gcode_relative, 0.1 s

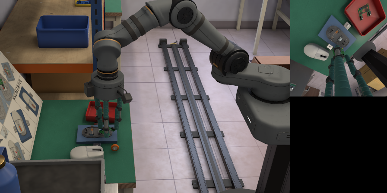R 623 90 65, 1 0 -100, -13 -99 0, 47. Camera 610 1131 851, -9 -84 -54, -100 8 4

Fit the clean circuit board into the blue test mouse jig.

G91 G1 X3.6 Y-8.3 Z-1.6 A-0.2 B0.0 C8.0 S38.7
